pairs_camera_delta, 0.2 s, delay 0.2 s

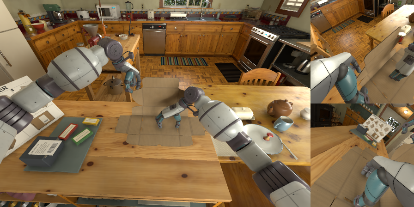R 82 133 797, -1 75 66, -100 -3 3, 80, tips 21 8 153, 29 108 155, 6 108 154. L -118 -72 743, 9 94 32, -34 33 -88, 34, tips 23 -20 138, 24 -95 140, 8 -54 93. Base. Head 9 41. Camera 646, 0 -75 -66

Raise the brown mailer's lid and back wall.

R: position x=+1 y=+15 z=+14 rotation rx=-0.7 ry=-0.5 rz=+0.5 grip=-15 thumb thumb_x=-2 thumb_y=+6 thumb_z=+0 index index_x=+1 index_y=+1 index_z=+0 middle middle_x=+0 middle_y=+3 middle_z=+2 | L: position x=+0 y=+10 z=-10 rotation rx=+0.2 ry=+0.4 rz=+0.0 grip=-1 thumb thumb_x=+0 thumb_y=+0 thumb_z=+0 index index_x=+0 index_y=+0 index_z=+0 middle middle_x=+0 middle_y=+0 middle_z=+0 | base forward=+0 left=+0 turn_left=+0.0
